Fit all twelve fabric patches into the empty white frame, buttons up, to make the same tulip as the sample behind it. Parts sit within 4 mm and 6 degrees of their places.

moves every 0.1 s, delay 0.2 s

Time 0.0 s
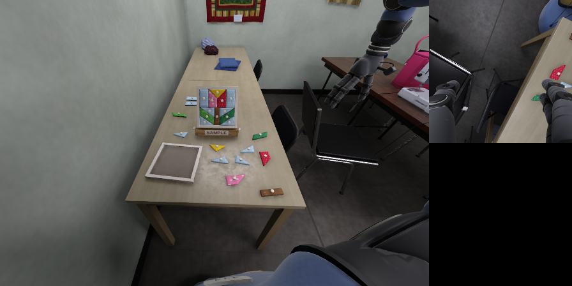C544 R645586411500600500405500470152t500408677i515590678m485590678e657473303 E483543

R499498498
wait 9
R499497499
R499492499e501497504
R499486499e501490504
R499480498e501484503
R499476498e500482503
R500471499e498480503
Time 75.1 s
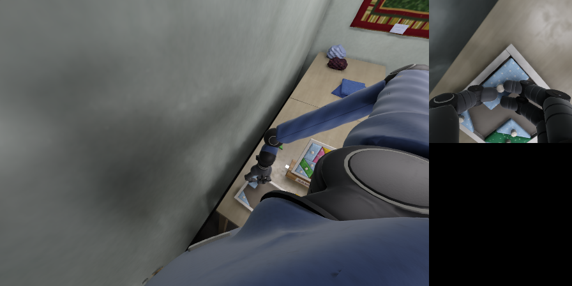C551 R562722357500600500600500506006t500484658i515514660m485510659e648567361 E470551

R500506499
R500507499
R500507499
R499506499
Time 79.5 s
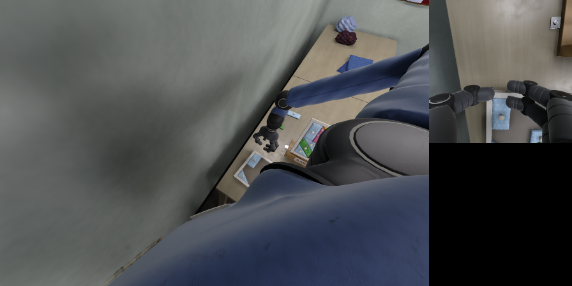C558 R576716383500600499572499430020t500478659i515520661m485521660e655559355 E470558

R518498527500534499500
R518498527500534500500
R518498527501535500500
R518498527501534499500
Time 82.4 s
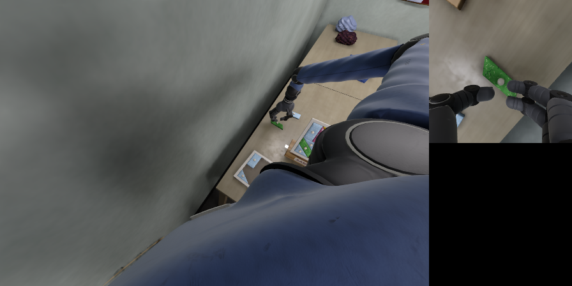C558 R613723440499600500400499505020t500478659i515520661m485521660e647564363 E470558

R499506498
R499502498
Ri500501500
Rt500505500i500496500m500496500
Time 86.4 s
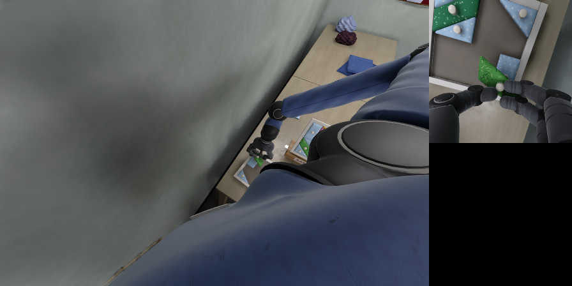C558 R563716361500600501412500547005t500484659i515514660m485509660e652565358 E470558

R480507468499505501500
R489509481499503501500
R496509492500502500500
R499506497
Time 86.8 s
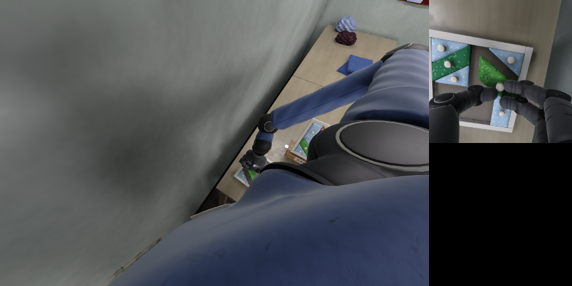C558 R552718343500600500417500556005t500484659i515514660m485509660e643573366 E470558

hold
hold
R499498499
hold
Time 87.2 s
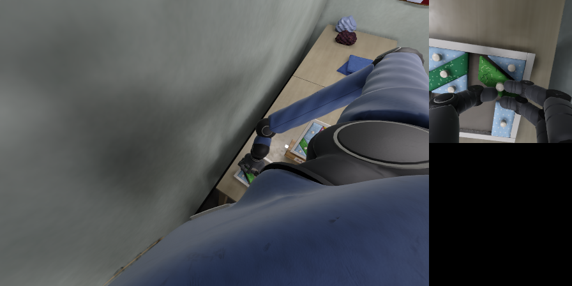C558 R551721341500600500418500558005t500484659i515514660m485509660e641575367 E470558

hold
R499501499
R499504500
R499506500
R499507499
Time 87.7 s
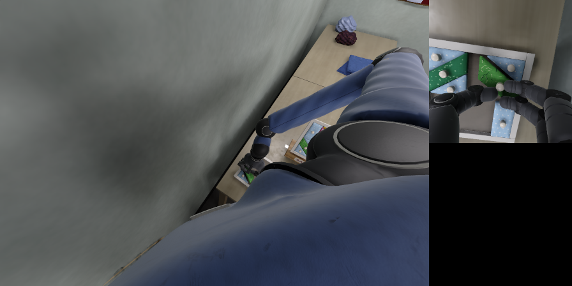C558 R551721341500600500418500557005t500484659i515514660m485509660e641575368 E470558

R500507498
R500506499t500502499i500498500
R499505499
R499503499
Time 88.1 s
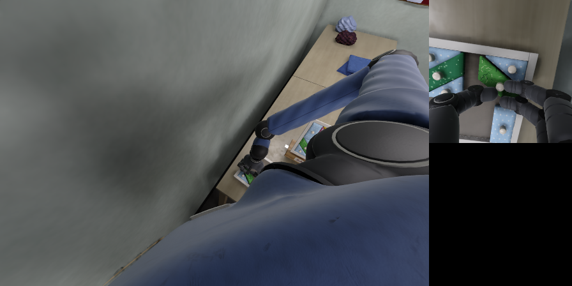C558 R551725341500600500418500557005t500484659i515514660m485509660e640577368 E470558

R498501499
R497500500
hold
hold
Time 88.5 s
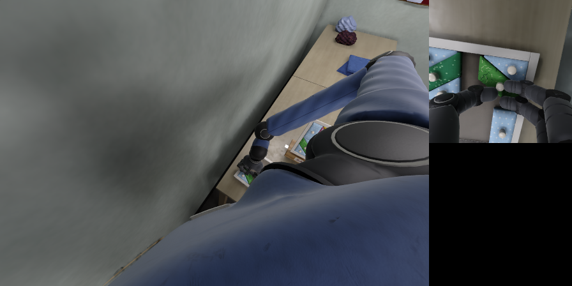C558 R550727342500600500418500557005t500484659i515514660m485509660e639578368 E470558

hold
Ri500499500
Rt500501500i500499500
Rt500498500i500502500m500502500
Rt500497500i500503500m500503500
Rt500495500i500505500m500505500
hold
Rt500497500i500504500
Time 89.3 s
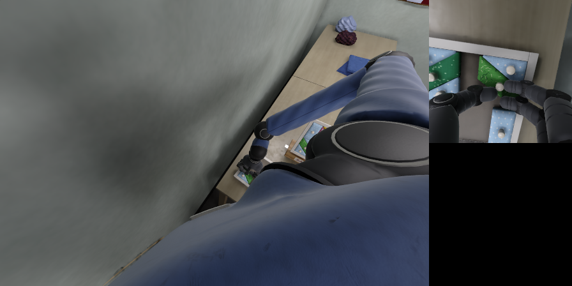C558 R550727342500600500418500557007t500483659i515515660m485511660e639578369 E470558

Rt500498500
Ri500503501
Rt500500501
Rt500501500
hold
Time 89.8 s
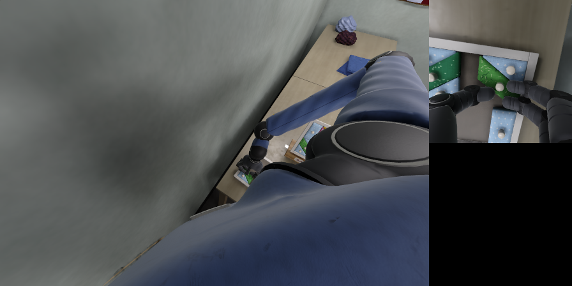C558 R550727342500600500418500557016t500479659i515520660m485514660e639578369 E470558

Rt500501500
R499496498t500499500i500503500m500506500
R499492498
R502484498i500501500
R508476496t500499500i500499500
R520476490500498500500i500498500
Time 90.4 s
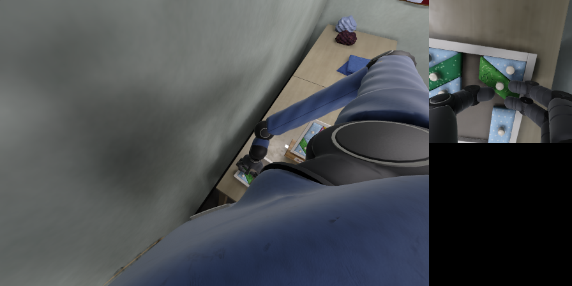C558 R550724342499600500418499557020t500479659i515523660m485519660e639578368 E470558

R535482483500496500500
R545490479500494500500
R549496478500493500500
R550499477500493500500
